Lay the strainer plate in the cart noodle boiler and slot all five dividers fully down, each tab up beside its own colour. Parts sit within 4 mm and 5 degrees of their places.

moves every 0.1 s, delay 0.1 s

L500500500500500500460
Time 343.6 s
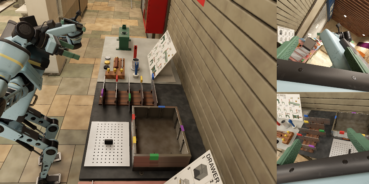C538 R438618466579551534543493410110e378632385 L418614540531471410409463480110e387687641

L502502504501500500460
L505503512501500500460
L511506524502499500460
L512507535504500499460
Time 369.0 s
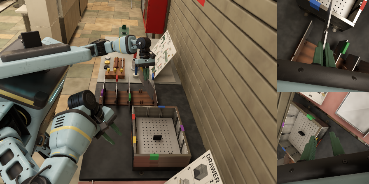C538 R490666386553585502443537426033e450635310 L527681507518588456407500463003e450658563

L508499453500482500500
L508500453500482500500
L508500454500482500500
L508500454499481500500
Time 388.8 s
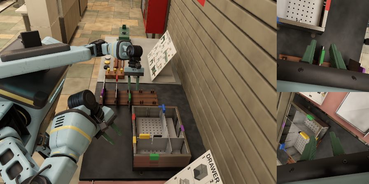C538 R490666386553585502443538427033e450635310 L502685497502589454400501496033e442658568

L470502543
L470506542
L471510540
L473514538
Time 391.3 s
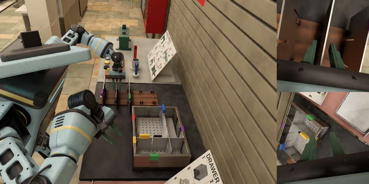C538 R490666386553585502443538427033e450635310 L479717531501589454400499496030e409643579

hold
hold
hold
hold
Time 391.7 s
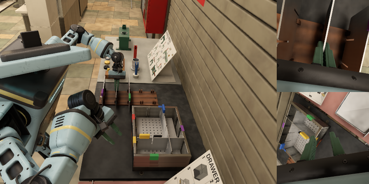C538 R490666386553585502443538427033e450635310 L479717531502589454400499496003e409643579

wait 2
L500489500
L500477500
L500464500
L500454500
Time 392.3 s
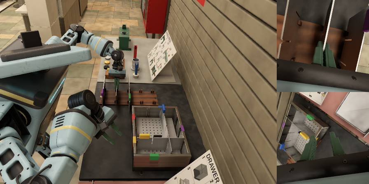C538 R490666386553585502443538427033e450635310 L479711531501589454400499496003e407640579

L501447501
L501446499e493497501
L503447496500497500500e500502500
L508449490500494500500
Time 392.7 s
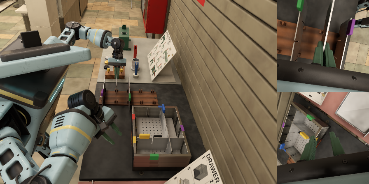C538 R490666386553585502443538427033e450635310 L480687530502589454400500495003e405638579

L516464481500489500500
L524478473500484499500
L527491468499482500500
L527497468499481500500
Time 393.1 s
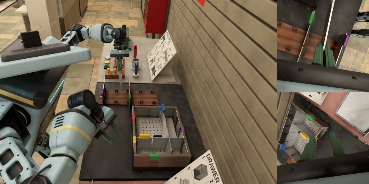C538 R490666386553585502443538427033e450635310 L488674521511589456403500476003e416645578

L527500468500480500500
L526500469500480499500e533513489
L526499469500481499500
L526499469500481500500
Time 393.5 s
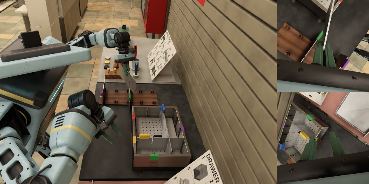C538 R490666386553585502443538427033e450634310 L500673508523589460414500449003e432652574

L526501470500481500500
L526500470500481500500
L526499470500481500500
L526500470500481500500
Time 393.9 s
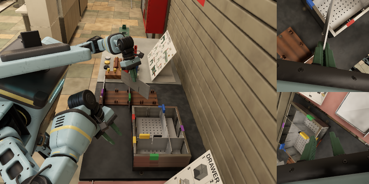C538 R490666386553585502443537427033e450635310 L511674494533589469432499427003e449657563

L525500470500481499500
L525499470500481499500
L525499470499481500500
L525500470499481500500
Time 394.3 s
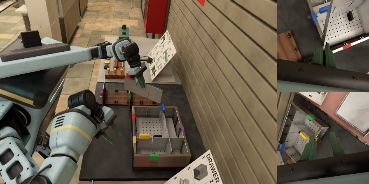C538 R490666386553585502443537427033e450634310 L523674481541589479456500410003e464658549

L525500470500481500500
L524500470500481500500
L523500471500482500500
L522500473500483500500
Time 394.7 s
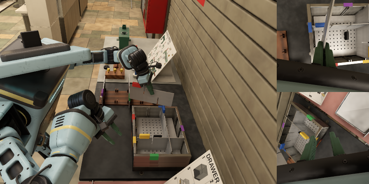C538 R490666386553585502443537427033e450634310 L534674468544589492483499401003e476657532

L518505478500486500500
L513510483500489499500
L507514491500494500500
L503514496500498500500
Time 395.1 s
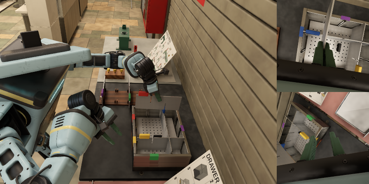C538 R490666386553585502443537427033e450635310 L542677459546589501503500400003e480657521

L500509500
L499503500
hold
hold
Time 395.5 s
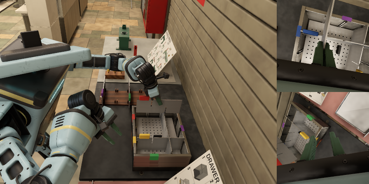C538 R490666386553585502443538427033e450635310 L542680459546589501504500400003e480658521

L499507499500501502500
L499514499500501503500
L500514499500500503500
L501509500500500503500
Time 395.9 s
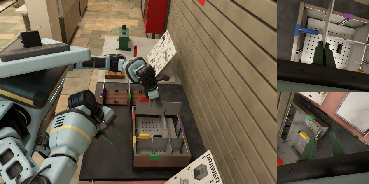C538 R490666386553585502443538427033e450635310 L542685459543590501503500400003e480660521

L500506500
L500507500
L500507500
L500506500
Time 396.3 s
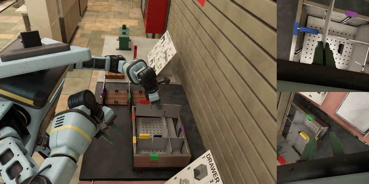C538 R490666386553585502443538427033e450635310 L542688459541591501503500400003e479661520

L501504500
L501503500
L500503500500500499500
L499504500500500498500
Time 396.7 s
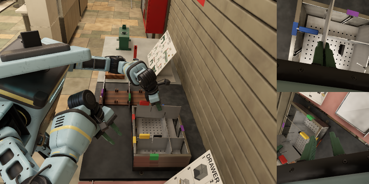C538 R490666386553585502443538427033e450635310 L542690459542591501503500400003e479662521

L498506500500500497500
L498507500500500497500
L498509500
L499510500
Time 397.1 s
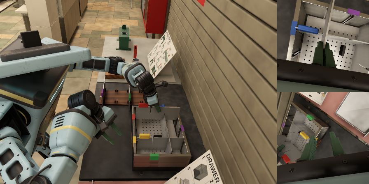C538 R490666386553585502443538427033e450635310 L542694459545589501503500400003e478665522

L500511500
L500513500
L499514500
L500514500
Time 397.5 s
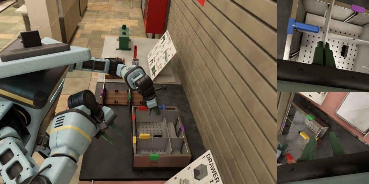C538 R490666386553585502443538427033e450635310 L542700459545589501503500400003e477668522

L500513500
L499514500
L499512500
L500508500
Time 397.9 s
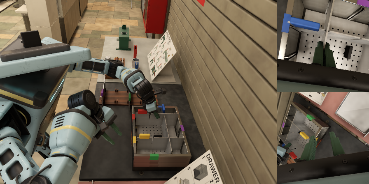C538 R490666386553585502443538427033e450635310 L542706459545589501503500400003e476670523

L500505500
L500504500
hold
L499501500500500500500
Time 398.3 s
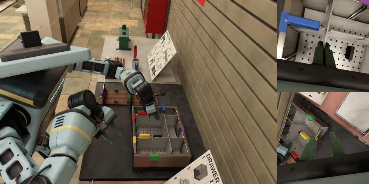C538 R490666386553585502443538427033e450634310 L542707459545589501503500400003e476671523

hold
hold
L500500500
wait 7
L500500500500500500514
hold
hold
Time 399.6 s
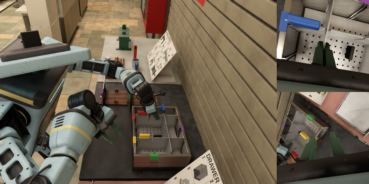C538 R490666386553585502443538427033e450635310 L542707459545589501503500400016e476671523

hold
L500500500500500500516
L500494500
L500484500
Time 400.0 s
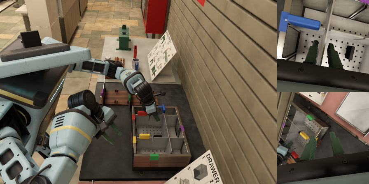C538 R490666386553585502443538427033e450635310 L542707459545589501503500400033e476671523

L500470500
L500459500
L497459506500505500500
L491469515500512500500
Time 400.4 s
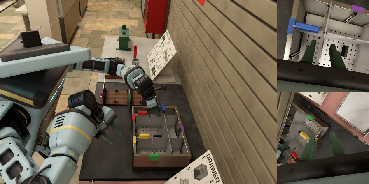C538 R490666386553585502443538427033e450634310 L541693459546589500502499400033e478664524

L487482523500516500500
L485493527500518500500
L484500527500519500500
L484500526500519500500
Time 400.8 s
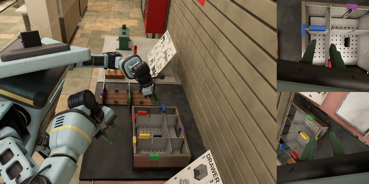C538 R490666386553585502443538427033e450635310 L535686469545589489477500403033e471663539

L484500526500519500500
L484500526500519500500
L484500527500519501500
L483500527500519501500
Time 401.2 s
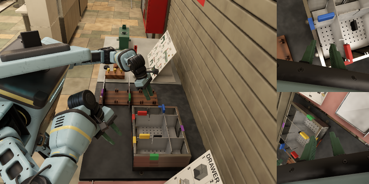C538 R490666386553585502443538427033e450635310 L528686480540589477450500413033e460662553

L483500526500519500500
L483500526500519500500
L484500527500519500500
L483500527500519500500
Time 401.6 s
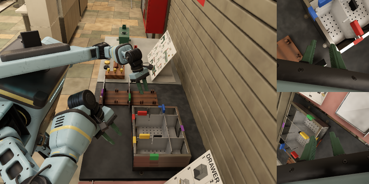C538 R490666386553585502443538427033e450635310 L520686492532589467428500431033e449660563

L483500527500519500500
L483500527500519500500
L483502527500519500500
L482503528500519501500
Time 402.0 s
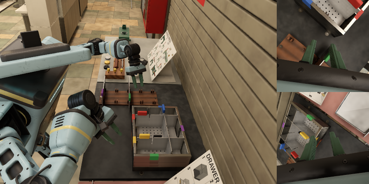C538 R490666386553585502443538427033e450635310 L513686504522588459411500454033e438657570

L483507528500519501500
L483512527500519500500
L485516523500517500500
L487517520500514500500
